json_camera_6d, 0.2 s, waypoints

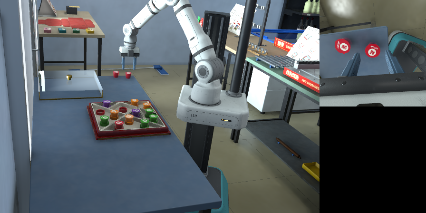R -184 -232 2045, -9 91 40, 96 -3 28, 54. Base. Camera 1478, 9 -91 -40
{"arm": {"position": [-0.184, -0.232, 2.045], "rotation": [-0.262, -0.410, 0.873, 0.961, -0.028, 0.275], "gripper": 0.054}, "base": [0.000, 0.000, 0.000]}

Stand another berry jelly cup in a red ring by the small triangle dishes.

{"arm": {"position": [-0.185, -0.216, 2.052], "rotation": [-0.262, -0.409, 0.874, 0.961, -0.029, 0.275], "gripper": 0.054}, "base": [0.000, 0.000, 0.000]}
